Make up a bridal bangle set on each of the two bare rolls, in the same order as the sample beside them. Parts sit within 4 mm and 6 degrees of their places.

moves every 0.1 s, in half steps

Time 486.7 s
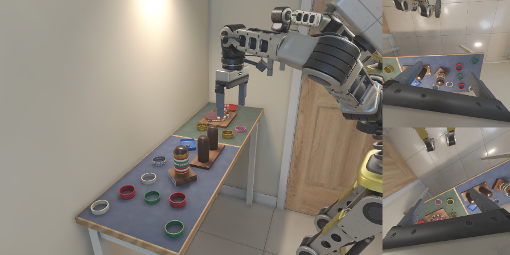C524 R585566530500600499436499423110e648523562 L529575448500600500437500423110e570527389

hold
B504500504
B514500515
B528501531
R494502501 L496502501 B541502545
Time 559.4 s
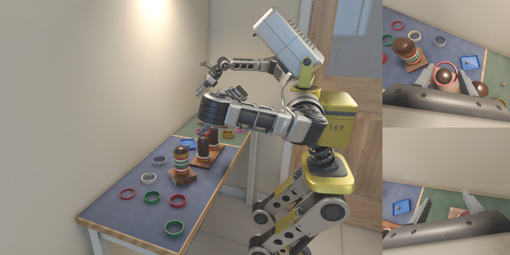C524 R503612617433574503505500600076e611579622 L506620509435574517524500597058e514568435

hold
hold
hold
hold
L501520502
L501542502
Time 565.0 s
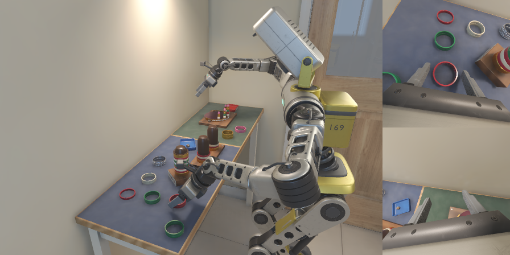C524 R503612617433574503505500600076e611579622 L482655443439575528541500591074e555589373

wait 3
L500500500500500500497
hold
hold
L501482502
L503460505
L504430512
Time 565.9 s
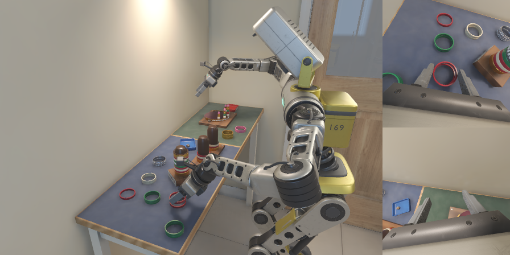C524 R503612617433574503505500600076e611579622 L482651444439574528541500591059e556589372

L506408517
L510398524
L511400530e489480505
L517412545e472474515
L523424562e456472523
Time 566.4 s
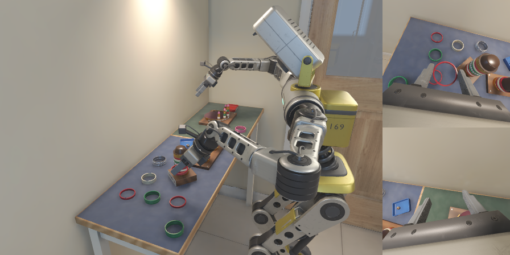C524 R503612617433574503505500600076e611578622 L485625451439574528541500591059e554584373

L530442579e437468539
L535458590e427462551
L538470595e423456564
L540482599
L539490602
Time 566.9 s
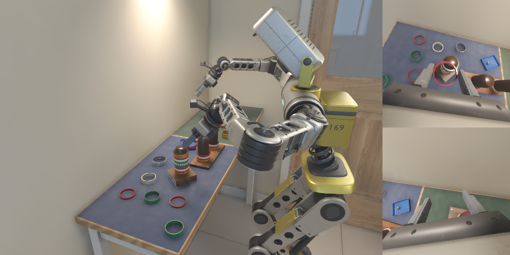C524 R503612617433574503505500600076e611579622 L494614475439574527541500591059e534574388

L539496602
L538500600
L540502601
L540504601
L540506601
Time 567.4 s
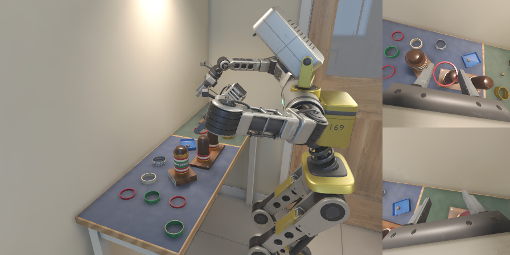C524 R503612617433574503505500600076e611579622 L504614500439574527541500591059e518567419

L539508602e480486623
L540510599e492488621
L537514594
L534516584
L528518567
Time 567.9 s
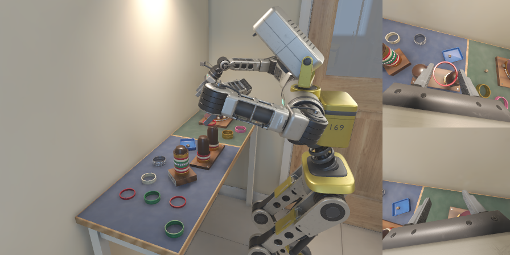C524 R503612617433574503505500600076e611579622 L515617529439574527541500591059e516565450

L521518550
L513516534
L507512519
L502506508
hold
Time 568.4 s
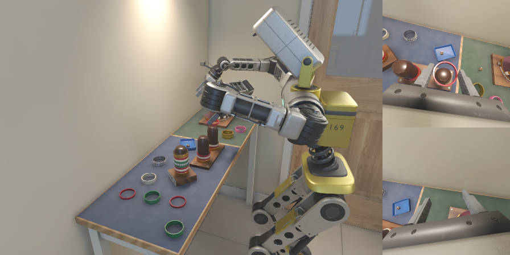C524 R503612617433574503505500600076e611579622 L518621537439574527541500591059e517567460

L500500500
hold
hold
L500518500
L501542497
L502568499
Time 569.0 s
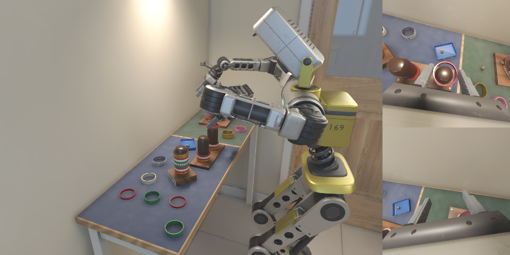C524 R503612617433574503505500600076e611579622 L518627537439574527541500591059e517569460

L500584500
L500586500
L500576500
L502548499
L502522499500500500517
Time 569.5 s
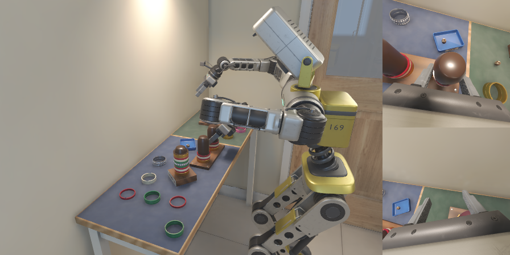C524 R503612617433574503505500600076e611579622 L518645537439574528541500591059e516580464

L500508500
hold
hold
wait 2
L511486495
L525468487
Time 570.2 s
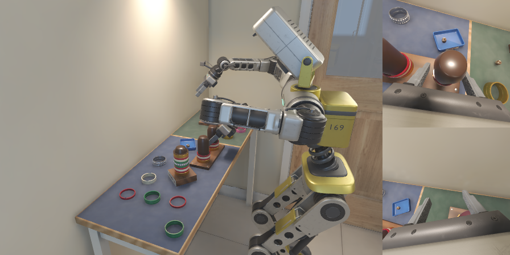C524 R503612617433574503505500600076e611579622 L519646536439574528541500591076e516580464

L536446475500498500500
L541430461
L531426446500496500500
L513430433500494500500
L487442421500492500500
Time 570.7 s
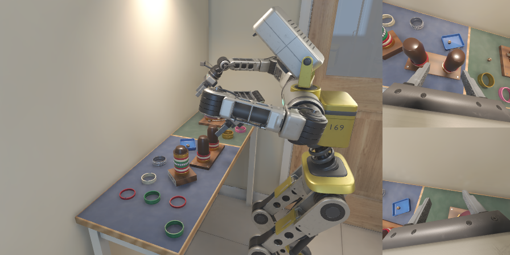C524 R503612617433574503505500600076e611579622 L527627524438574526539500592076e516570456

L463454415500492500500
L447468415498492501500
L437480418498490501500
L431488418499490498500
L431494418499490498500
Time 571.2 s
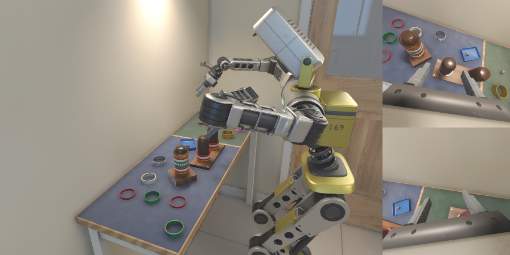C524 R503612617433574503505500600076e611579622 L513619502437574521531500595076e516567426

L435498417500490500500e531508390
L438500415501490502500
L441502411498490501500
L445506407498490501500
L452510406500490500500
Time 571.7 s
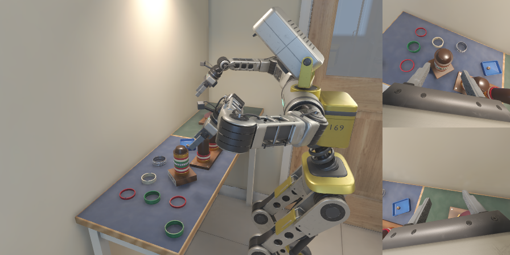C524 R503612617433574503505500600076e611579622 L497619478435574515523500597076e527572398

L460514404500490500500
L465518401500490500500
L469520401500490500500
L476524400500490500500
L480528400498492501500
